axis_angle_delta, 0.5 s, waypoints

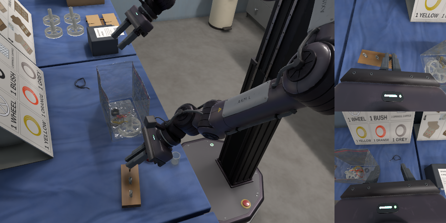R 422 -199 186, 76 6 -65, 8 -100 0, 60. L 489 209 59, 73 -8 -68, -11 -99 0, 8. Base. Camera 613 687 748, -29 -65 -70, -94 34 8

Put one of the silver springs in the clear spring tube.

right position: 0.0 0.0 0.0
left position: -9.4 0.4 2.5; gripper: 0.0
base: 0.0 0.0 0.0
